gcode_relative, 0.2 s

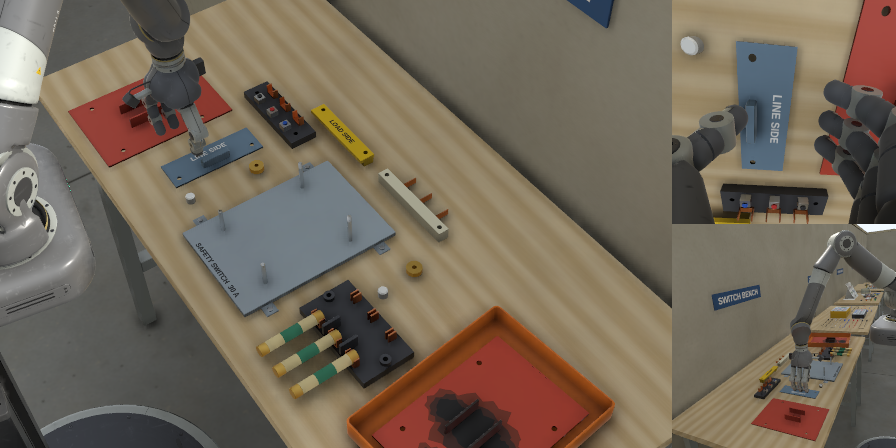R 414 352 933, 0 0 -100, -18 98 0, 68, tips 0 -47 175, 30 44 178, 0 44 178, -30 44 178. Base. Camera 136 -1093 2293, 25 61 -75, 91 -42 -4

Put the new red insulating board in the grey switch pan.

G91 G1 X-12.0 Y45.7 Z-1.3 A-0.3 B0.1 C-0.5 S68.8
